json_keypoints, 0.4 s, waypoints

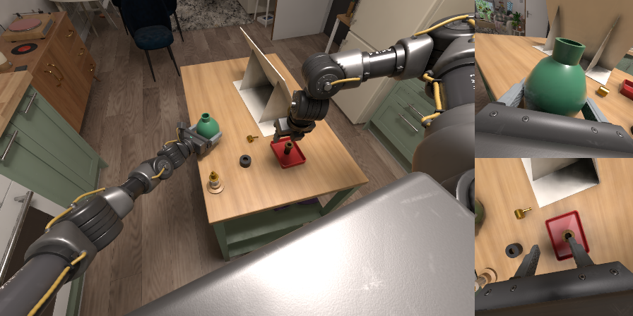R 472 -373 117, 31 -6 -95, -21 -98 -1, 57. L 683 -159 46, 53 -82 -22, -84 -54 0, 92. Base. Head -24 55. Camera 116 -30 652, 53 -24 -82, -41 -91 0
{"right": {"points": [434.6, -365.4, 230.3, 480.6, -335.4, 116.9, 464.0, -410.7, 116.5]}, "left": {"points": [619.6, -60.2, 72.5, 635.9, -188.9, 46.3, 729.8, -128.7, 46.2]}, "base": [0.0, 0.0, 0.000], "head": [-0.422, 0.955]}

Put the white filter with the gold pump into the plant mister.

{"right": {"points": [425.6, -225.5, 251.7, 458.8, -183.1, 137.7, 466.6, -259.9, 137.5]}, "left": {"points": [619.7, -60.1, 72.4, 640.3, -186.1, 46.0, 725.8, -131.2, 46.0]}, "base": [-0.1, 0.0, 0.000]}
